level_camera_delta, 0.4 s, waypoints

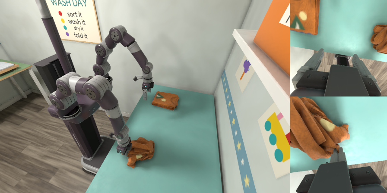R -125 813 437, 0 100 0, -32 0 -95, 6. L 16 633 813, 0 100 0, -32 0 -95, 94. Base. Camera 1662, 0 63 78, 100 0 0

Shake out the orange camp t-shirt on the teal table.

R481472472500501500494 L500500500500500500500 B500500500
